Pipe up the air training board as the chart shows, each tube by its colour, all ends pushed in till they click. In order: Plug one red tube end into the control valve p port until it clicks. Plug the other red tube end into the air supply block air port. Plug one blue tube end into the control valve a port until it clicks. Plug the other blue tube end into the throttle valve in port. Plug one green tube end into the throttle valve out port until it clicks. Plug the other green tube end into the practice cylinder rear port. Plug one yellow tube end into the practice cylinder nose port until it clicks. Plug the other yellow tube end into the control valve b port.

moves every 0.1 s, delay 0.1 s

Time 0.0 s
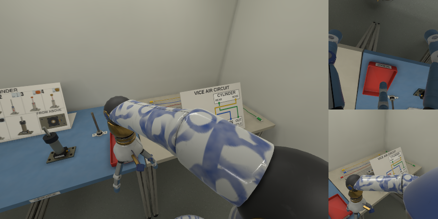C534 R473612320500600500400500493142t500418647i571541647m429541647e532537265 E496534

hold
R500498500
R500493500e500494500
R500487500e500486500
R500482500e500480500
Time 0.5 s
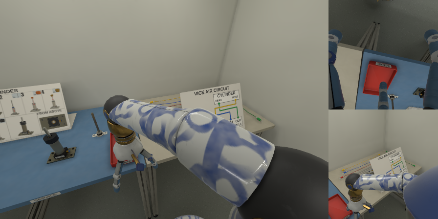C534 R473612320500600500400500493142t500418647i571541647m429541647e532537265 E496534

R500478500e500479500
R500472500e501479499
R500475500e501480499
R500480500e500480500
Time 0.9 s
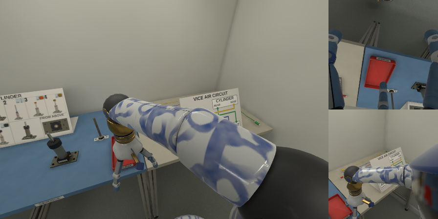C534 R473610320500600500400500493142t500418647i571541647m429541647e532537265 E496534

R500481500e500480500
R500480500e500480500
R500479500e500480500
R500481500e500480500
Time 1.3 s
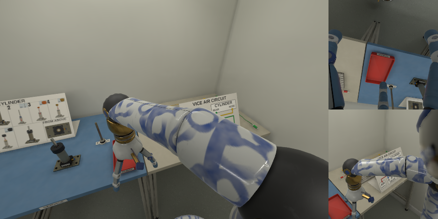C534 R473610320500600500400500493142t500418647i571541647m429541647e532537265 E496534

R500481500e500480500
R500480500e500480500
R500479500e500480500
R500480500e500480500
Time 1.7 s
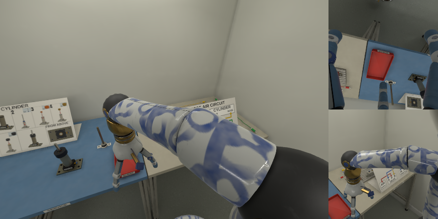C534 R473610319500600500400500493142t500418647i571541647m429541647e532537265 E496534

R501481500e500480500
R501481500e500480500
R500482500e500480500
R500487500e499482501
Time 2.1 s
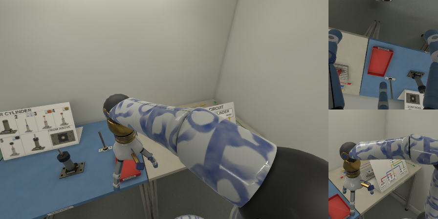C534 R473611319500600500400500493142t500418647i571541647m429541647e532538265 E496534

Re499490501
R500499500
hold
hold
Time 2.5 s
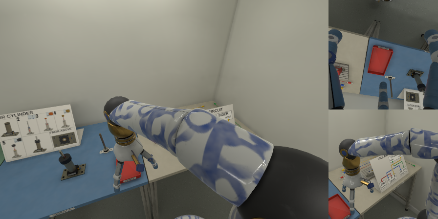C534 R473612320500600500400500493142t500418647i571541647m429541647e532537265 E496534

hold
R500492500t500504500i496498500m504498500
R500486500t500510500i492495500m508495500
R501489500t500512500i490494500m510494500
Rt500510500i491495500m509495500
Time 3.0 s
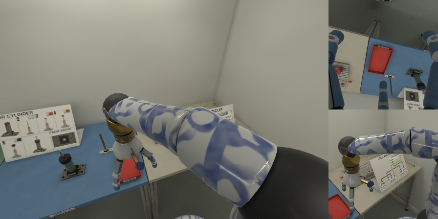C534 R473609320500600500400500493132t500426647i564537647m436537647e532537265 E496534

Rt500507500i491495500m509495500
Rt500505500i491495500m509495500
Rt500505500i491495500m509495500
Rt500506500i491495500m509495500
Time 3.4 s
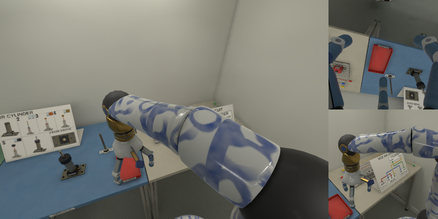C534 R473608320500600500400500493111t500435647i554531647m446531647e532537265 E496534

Rt500507500i491495500m509495500 B503498502
Rt500508500i490494500m510494500 B509494504
Rt500508500i490494500m510494500 B515490507
Rt500508500i490494500m510494500 B521487511
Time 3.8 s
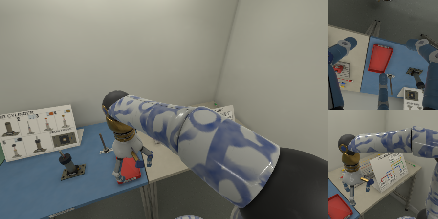C534 R473608320500600500400500493085t500445647i542524647m458524647e533537266 E496534

Rt500508500i490494500m510494500 B527483514
Rt500508500i489494500m511494500 B533480516
Rt500511499i489494499m511494499 B537477518
Rt500512499i490494499m510494499 B540475520
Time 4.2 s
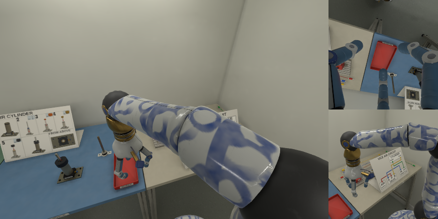C534 R473608320500600500400500493063t500453647i531518647m469518647e532537265 E496534

Rt500512500i495497500m505497500 B543474522
Rt500512500i496498500m504498500 B546472523
Rt500511500 B548470524
Rt500506498i489494496m511494496 B548470524
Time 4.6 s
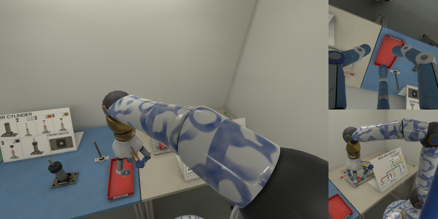C534 R473608320500600500400500493039t500469647i523513647m478513647e533537265 E496534

Rt500501500i499499500m501499500 B547471523
Rt500502499i498498499m502498499 B545473522
Rt500510497i491495496m509495496 B543474522
Rt500500501i502501501m498501501 B540475520
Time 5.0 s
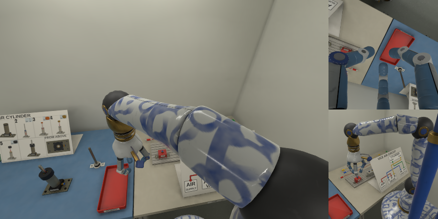C534 R473608319500600500400500493027t500476645i517510645m483510645e533537267 E496534

Rt500498502i505503502m495503502 B537477518
B532481515
B526484513
B520487510
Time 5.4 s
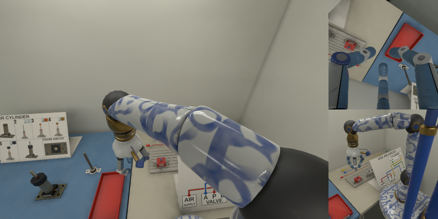C534 R473609319500600499400500493030t500476647i520511646m480511646e533537265 E496534

B515490508
B508495504
hold
hold
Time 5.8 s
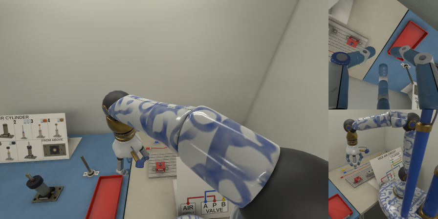C534 R473609319500600499400500493031t500476647i520512646m480512646e532537264 E496534

hold
R500500501
hold
hold
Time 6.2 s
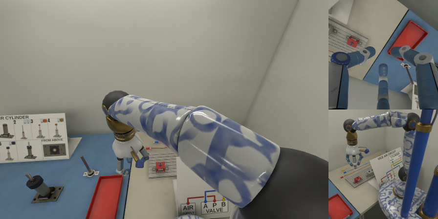C534 R473608320500600500400500493031t500476647i520512646m480512646e532537264 E496534

hold
E500501
E496515
E491539
E486559
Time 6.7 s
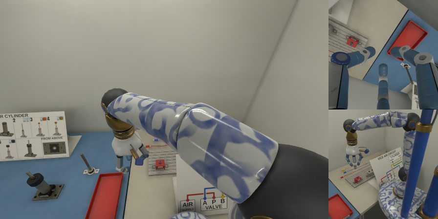C538 R472607320500600500400500491031t500476647i520512646m480512646e532536266 E495538

E486561
E490542
hold
hold
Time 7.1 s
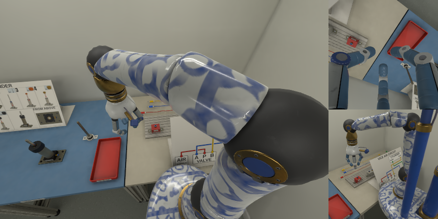C549 R467603320500600500401500486031t500476647i520512646m480512646e530532269 E492549

hold
hold
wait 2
R507491508500500499500t500499500i501501500m499501500
R515484516500501497500
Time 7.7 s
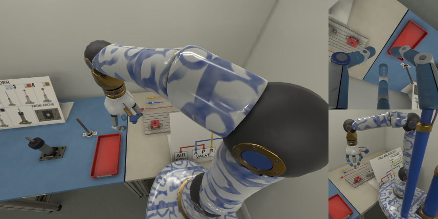C550 R467602320500600500401500486031t500476647i520512646m480512646e530531269 E492550

R521485522500501496500
R524490526500501495500
R529494531500502494500
R535496537500502493500
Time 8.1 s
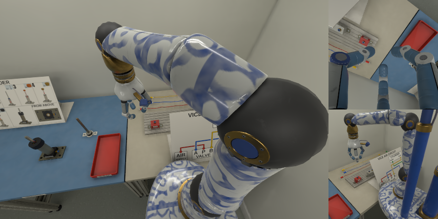C550 R477596331506600499401506487033t500475647i521512646m479512646e529532271 E492550

R539498543500502491500
R542501546500503489500
R543505547501503488500
R544507547501503488500
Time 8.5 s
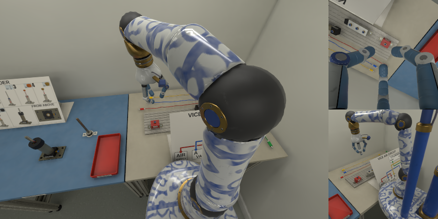C550 R497596352521598498403521492034t500475647i521513646m479513646e524534282 E492550

R544509547502503488500
R543512547502503487500
R543515546502503487500
R542517545502503488500
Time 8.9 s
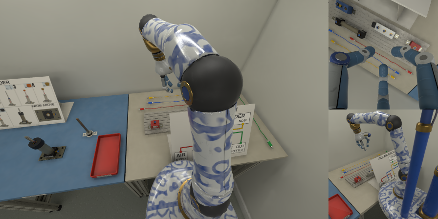C550 R516601372538592498408538496034t500475647i521513646m479513646e520539297 E492550

R542520545502502488500
R542523545502502489500
R541526544502502490500
R540528542502501491500
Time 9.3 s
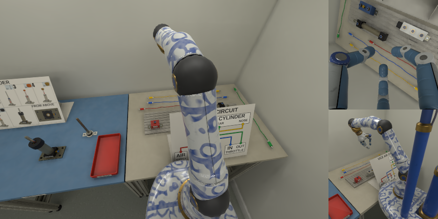C550 R533609389551586497414551500034t500475647i521513646m479513646e518546310 E492550

R538532540503500493500
R537537539502500495500
R535541536502500497500
R533545533
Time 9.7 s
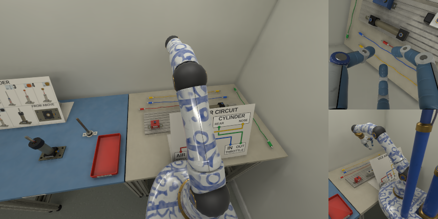C550 R549624406558581497419558502034t500475647i521513646m479513646e519559326 E492550

R529550528
R525554524
R519554518
R513552512
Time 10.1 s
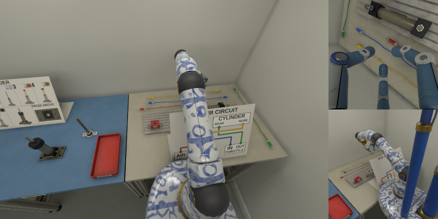C550 R562646418558581497419559503034t500475647i521513646m479513646e524575339 E492550

R508545507
R504534504
R501519501
hold
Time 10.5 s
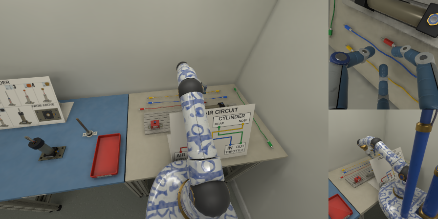C550 R565663420559581498419559503034t500475647i521513646m479513646e526586344 E492550

R500501500500500500500
R500500500
hold
R500500500
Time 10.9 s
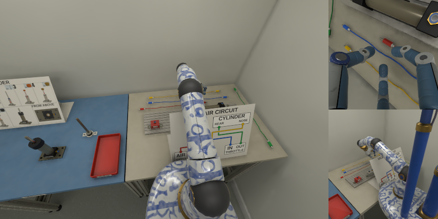C550 R565664420559581498419559503034t500475647i521513646m479513646e526587344 E492550

R505506500
R511513499
R515518498
R515519498
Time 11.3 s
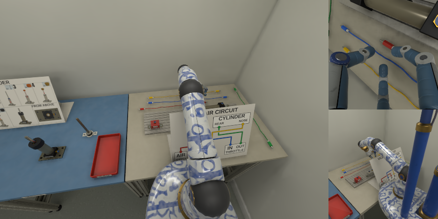C550 R569669420559581498419559503034t500475647i521513646m479513646e527589345 E492550

R513520499
R510520499
R506517499
R503514499
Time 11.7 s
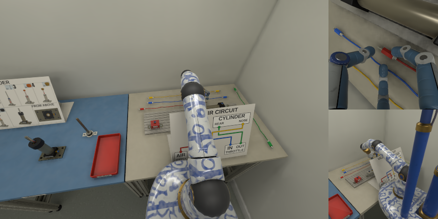C550 R573677420559581498419559503034t500475647i521513646m479513646e529593347 E492550

R501507500
hold
R500500500
hold
Rt500503500i498499500m502499500
R500501500t500505500i496498500m504498500
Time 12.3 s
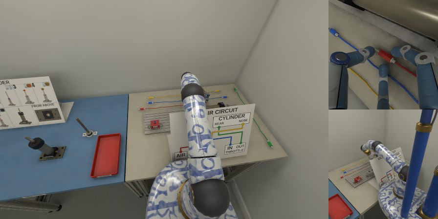C550 R574679420559581498419559503034t500475647i521513646m479513646e529594347 E492550

R501503500t500505500i496498500m504498500
R501504500t500505500i496497500m504497500
R500503500t500505500i496497500m504497500
R500503500t500505500i496498500m504498500
